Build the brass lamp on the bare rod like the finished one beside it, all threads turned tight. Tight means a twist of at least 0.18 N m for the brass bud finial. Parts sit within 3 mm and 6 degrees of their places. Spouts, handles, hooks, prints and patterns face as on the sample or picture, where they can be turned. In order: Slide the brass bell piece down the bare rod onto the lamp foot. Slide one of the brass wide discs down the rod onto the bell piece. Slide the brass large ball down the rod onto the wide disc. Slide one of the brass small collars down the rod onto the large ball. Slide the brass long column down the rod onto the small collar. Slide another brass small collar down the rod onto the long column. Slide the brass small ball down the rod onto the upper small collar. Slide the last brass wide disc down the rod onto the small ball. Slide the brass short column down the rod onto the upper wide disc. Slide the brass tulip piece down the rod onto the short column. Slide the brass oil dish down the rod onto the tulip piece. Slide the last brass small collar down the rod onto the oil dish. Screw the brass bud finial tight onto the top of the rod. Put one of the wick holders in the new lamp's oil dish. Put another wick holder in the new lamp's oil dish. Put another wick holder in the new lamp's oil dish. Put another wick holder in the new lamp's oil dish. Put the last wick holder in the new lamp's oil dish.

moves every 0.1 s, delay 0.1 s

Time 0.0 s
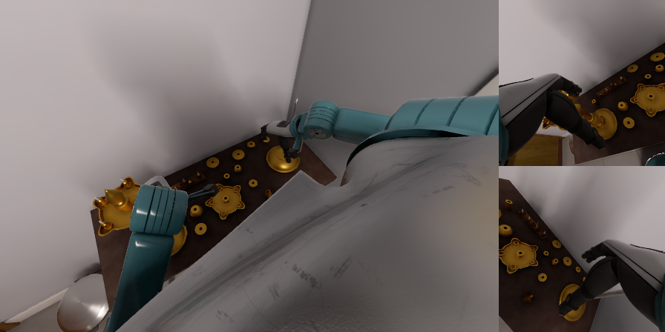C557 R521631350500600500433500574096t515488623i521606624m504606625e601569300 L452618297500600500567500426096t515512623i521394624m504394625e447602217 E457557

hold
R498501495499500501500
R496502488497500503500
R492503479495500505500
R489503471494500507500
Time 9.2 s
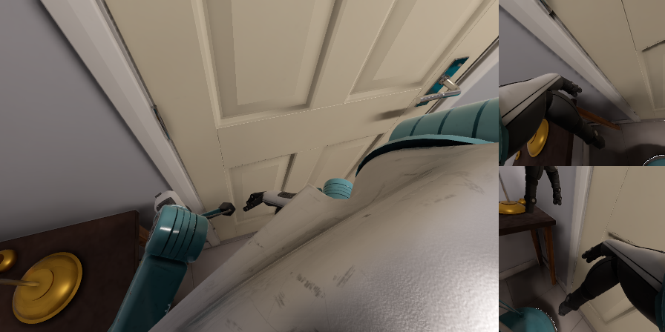C557 R509639292462586465433500574096t515488623i521606624m504606625e607573267 L460619288500600500567500426096t515512623i521394624m504394625e444602212 E457557

R500519500e499517501 L500519500e498522504
R500515500e500515501 L500515500e499522506
R500510500e500511500 L500510500e499516504
R500506500 L501505500e500508502
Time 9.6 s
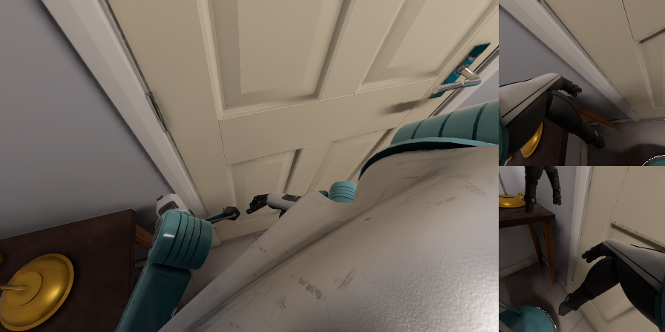C558 R511637290462586466433500574096t515488623i521606624m504606625e609570264 L462617286500600500567500426096t515512623i521394624m504394625e446603211 E457557

hold
R500501500
hold
hold
hold
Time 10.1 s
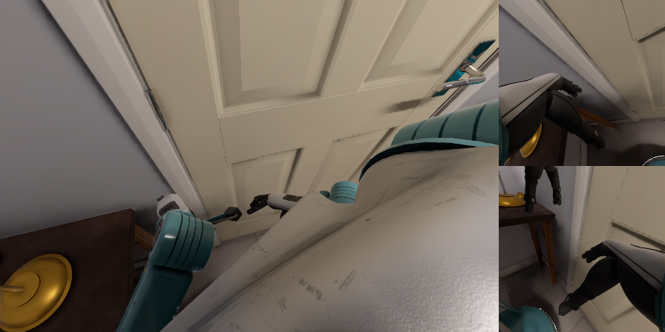C557 R511637290462586466433500574096t515488623i521606624m504606625e609570264 L462617286500600500567500426096t515512623i521394624m504394625e446603211 E457557

E507498
E527494
E558487
E591479
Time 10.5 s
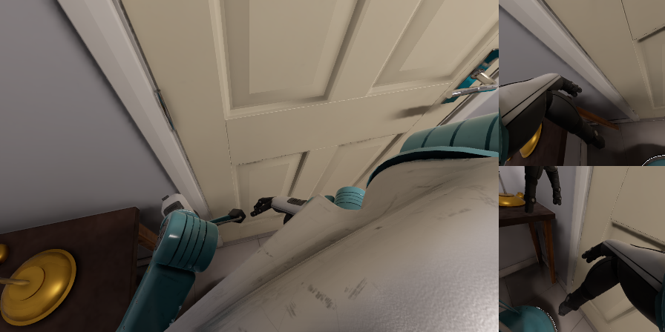C556 R517638288458586470441500581096t515488623i521606624m504606625e612571253 L468618289500600500559500420096t515512623i521394624m504394625e444603216 E463556

E618473
E636468
E644467
E639468
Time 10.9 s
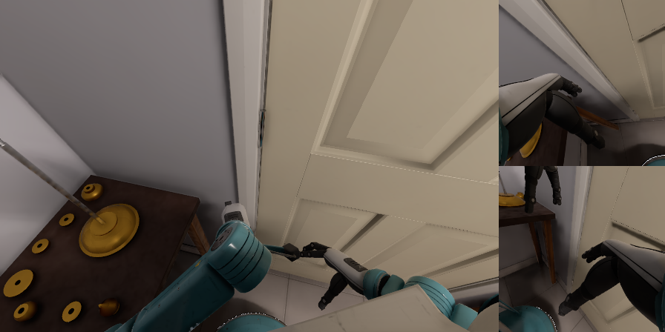C549 R545640267449586496492500600096t515488623i521606624m504606625e607574187 L504620294500600500508500400096t515512623i521394624m504394625e446606245 E495549

E622472
E595478
E561486
hold
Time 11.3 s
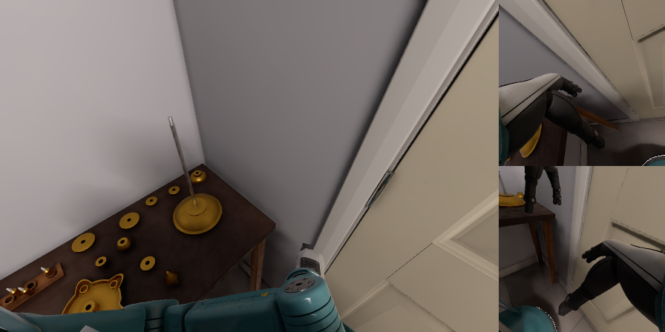C543 R558643241452586519538500593096t515488623i521606624m504606625e578576141 L533623283500600500463500407096t515512623i521394624m504394625e459608265 E521543

hold
hold
hold
hold
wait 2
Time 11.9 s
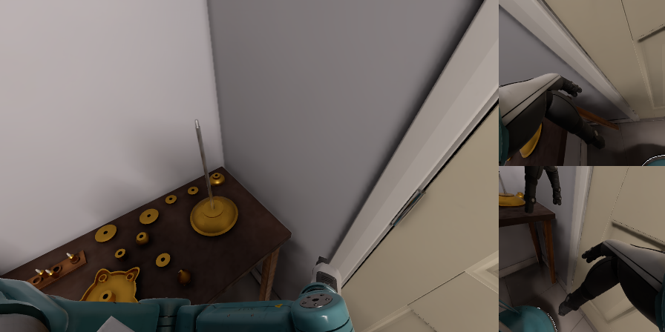C542 R559643238453586522542500591096t515488623i521606624m504606625e574577138 L536623281500600500459500409096t515512623i521394624m504394625e461609266 E524542

Lm500503500
Li498500500m500520498
Li496500500m500547483
Li495500500m502555459
Lm502538455
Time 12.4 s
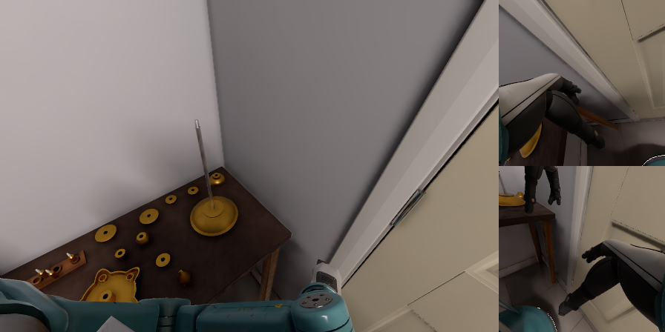C542 R559643238453586522542500591096t515488623i521606624m504606625e574577138 L536623281500600500459500409079t515512623i517394624m504442606e461609266 E524542

Li498500500m502514468
hold
hold
L496501509500502499500t500499500i500501500
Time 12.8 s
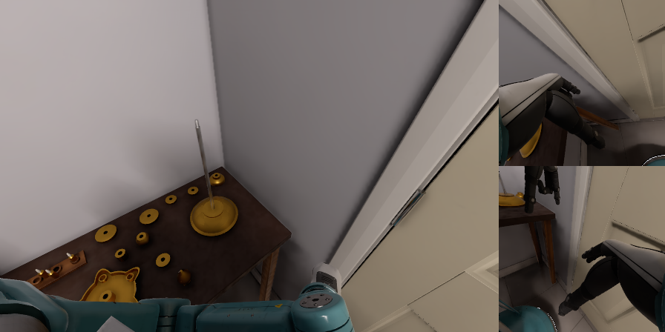C542 R559643238453586522542500591096t515488623i521606624m504606625e574577138 L536623281500600500459500409072t515512623i516395624m506456575e461609266 E524542

L491502518499504499500t500494501i500507501
L484504528499505498500t500491501i500509501
L477505533499507498500t500492501i500507501
L468505535499507498500t500494501i500506501
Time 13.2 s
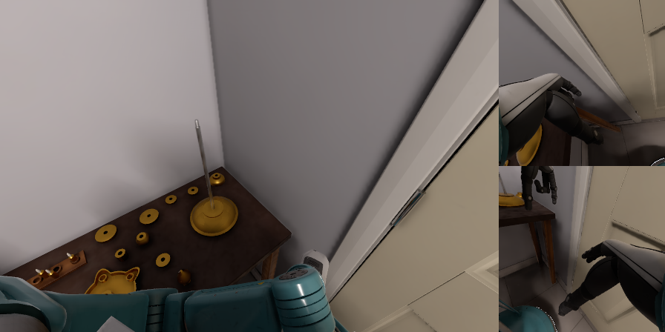C542 R559643238453586522542500591096t515488623i521606624m504606625e574577138 L529625292502600498452500412059t515504624i516404625m506456575e451609272 E524542

L462504535499507498500t500486501i500515501m500500497e449493519
L457504531499506498500t500497500i500504500m500500499e444490516
L454504527500506499500t500502499i500496499e443487511
L452503523500505500500m500500501e443483507
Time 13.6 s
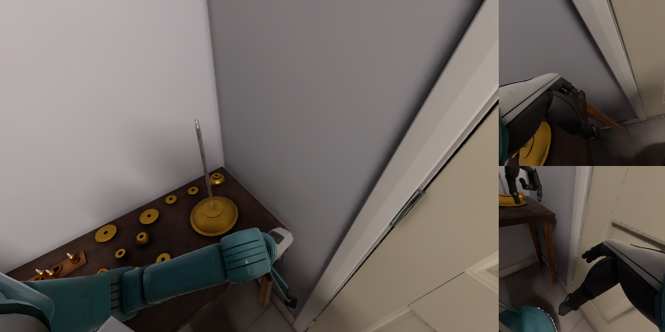C542 R559643238453586522542500591096t515488623i521606624m504606625e574577138 L512626305504600497444500417050t516498625i516410626m506456573e428605279 E524542

L451502521500503500500
L450502520500502500500
L449501518500502501500
L449500518500502501500
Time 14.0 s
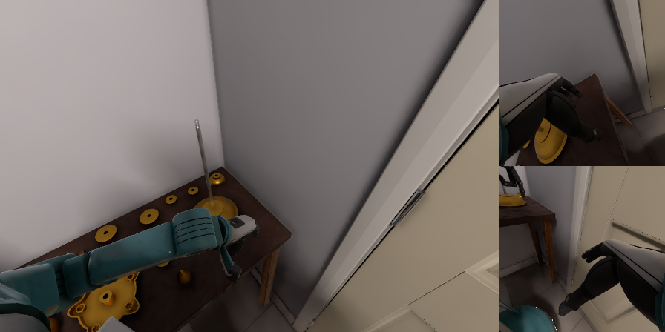C542 R559643238453586522542500591096t515488623i521606624m504606625e574577138 L491627314504600497440500420055t515501624i516406625m506456574e404594279 E524542

L450501518
L450500519501501501500
L451500521
L453499525500501501500
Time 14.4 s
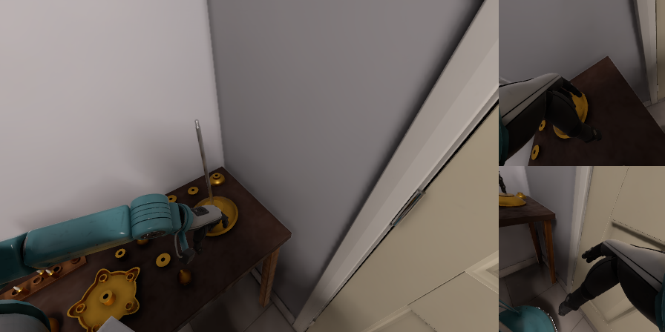C542 R559643238453586522542500591096t515488623i521606624m504606625e574577138 L470627322503600498439500421055t515501624i516406625m506456574e385575278 E524542

L455499529e475442508
L460499534500501500500
L466499540501501500500
L475500546501501501500
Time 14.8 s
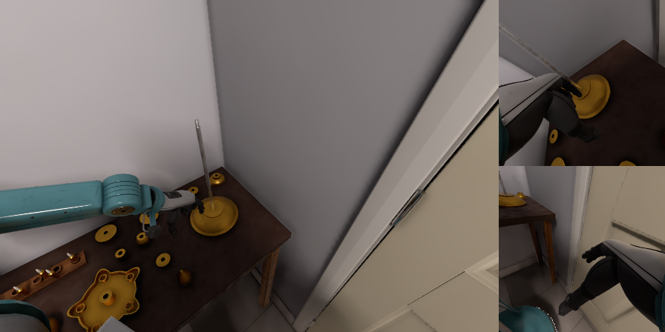C542 R559643238453586522542500591096t515488623i521606624m504606625e574577138 L453627336503600498437500422055t515501624i516406625m506456574e378555282 E524542

L483501551501501501500
L495503552500502500500
L504505552500502500500
L513506551501503501500
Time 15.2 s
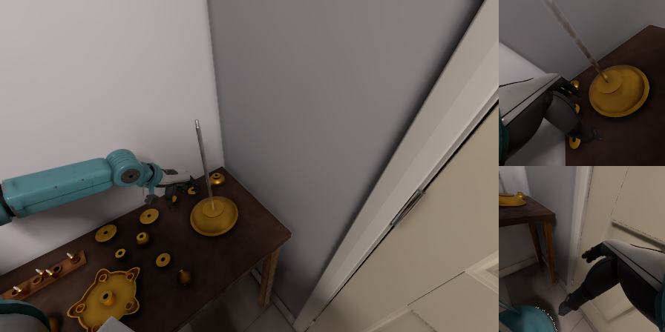C542 R559643238453586522542500591096t515488623i521606624m504606625e574577138 L449628358503600498436500423055t515501624i516406625m506456574e386566288 E524542

L519507549501503501500
L523508547501503501500
L526508545502503502500
L526508540502503502500
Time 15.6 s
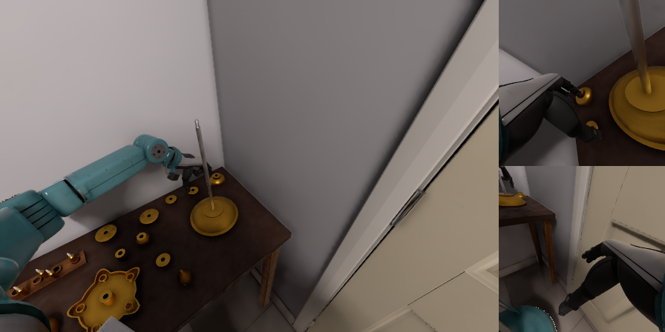C542 R559643238453586521542500591096t515488623i521606624m504606625e574577138 L459631379502600498432500427055t515501624i516406625m506456574e405577301 E524542

L524508533
L518506524501501501500
L513505516502501501500
L506503508
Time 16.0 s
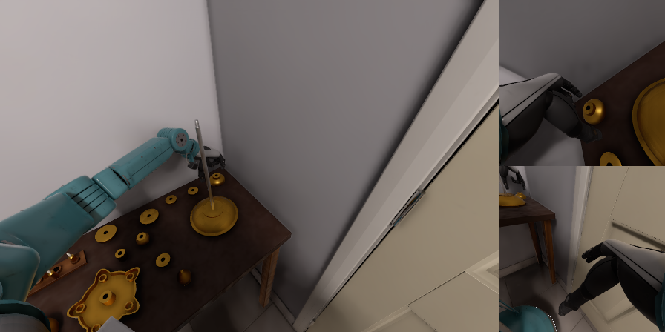C542 R559643238453586522542500591096t515488623i521606624m504606625e574577138 L467633390500600499430500428055t515501624i516406625m506456574e421577309 E524542

hold
L500500501
L500500500
L500501500t500495500i500505500
L501508501t500493500i500507500
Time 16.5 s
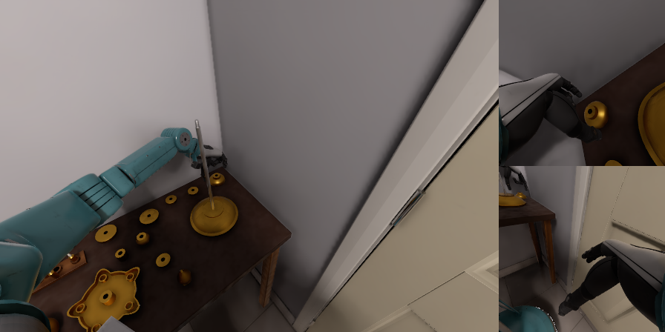C542 R559643238453586522542500591096t515488623i521606624m504606625e574577138 L467634390500600500430500428053t515500624i516407625m506456574e422577309 E524542

L502516503t500493500i500507500
L503518503t500495500i500505500
L502515502t500488500i500512500m500500498
L501512501t500499500i500501500m500500501
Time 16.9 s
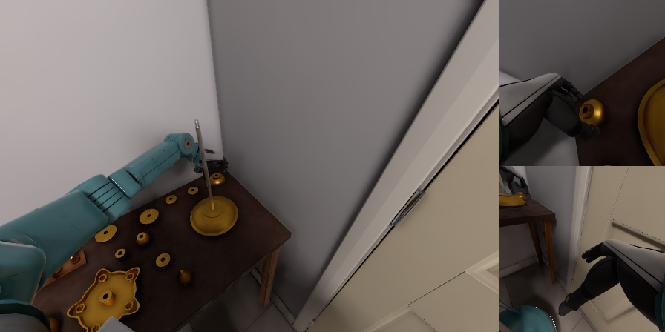C542 R559643238453586521542500591096t515488623i521606624m504606625e574577138 L468640391500600500430500428039t515491624i516417625m506456573e426579310 E524542

L500510500
L500507500
L500505500t500502500
hold
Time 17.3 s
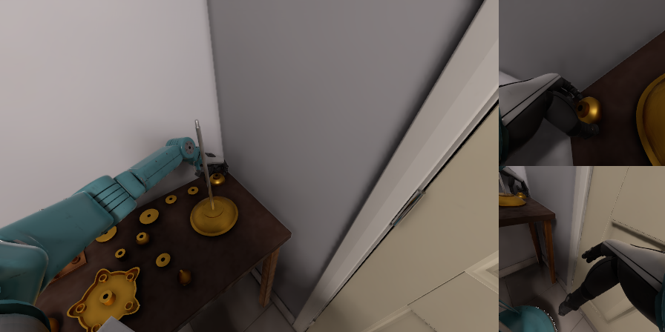C542 R559643238453586522542500591096t515488623i521606624m504606625e574577138 L468643391500600500430500428042t515492624i516415625m506456575e428579310 E524542

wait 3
Lt500494500i500506500
hold
hold
Lt500499500i500501500
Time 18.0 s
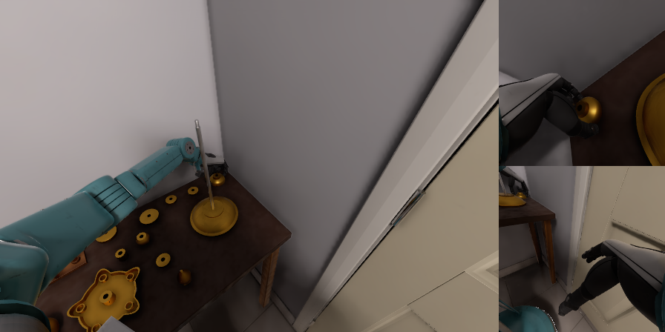C542 R559643238453586522542500591096t515488623i521606624m504606625e574577138 L468643391500600500430500428038t515490624i516418625m506456575e428579310 E524542

Lt500490500i500510500m500500498
Lt501480498i501520498m500500497
L500502500t502473496i502526495m500500497
Lm500500497
Lt502472495i503527494m500500497
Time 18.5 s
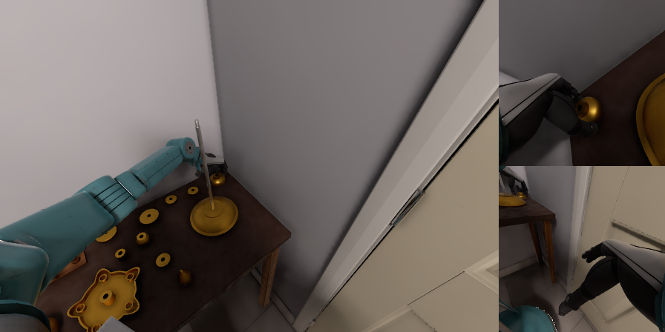C542 R559643238453586522542500591096t515488623i521606624m504606625e574577138 L469643391500600500430500428035t515488624i515421625m506456571e428579310 E524542

Lm500500497
Lm500500497
hold
Lm500500497
hold
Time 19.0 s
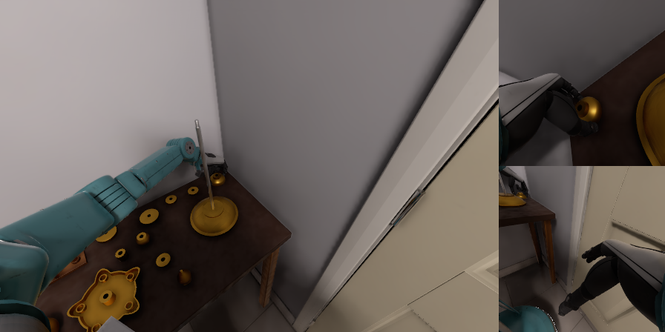C542 R559643238453586522542500591096t515488623i521606624m504606625e574577138 L468643391500600500430500428035t515488624i515421625m506456567e428579310 E524542

Lm500500497
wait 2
L500501500m500499498
L500499500
L500497500
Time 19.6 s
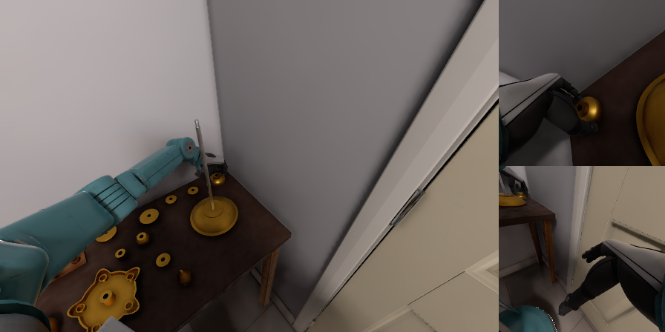C542 R559643238453586522542500591096t515488623i521606624m504606625e574577138 L468643391500600500430500428035t515488624i515421625m506455563e428579310 E524542

L500495499500501500500
L499491499
L498487498500500500500
L495484497
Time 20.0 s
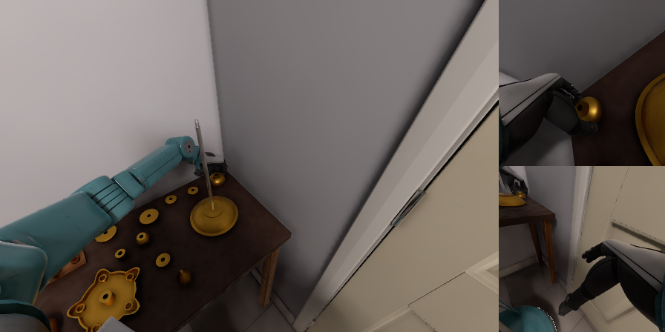C542 R559643238453586521542500591096t515488623i521606624m504606625e574577138 L468641391500600500430500429036t515488625i515421625m506455562e426579309 E524542

L495480495
L493475494
L492472492
L490468492
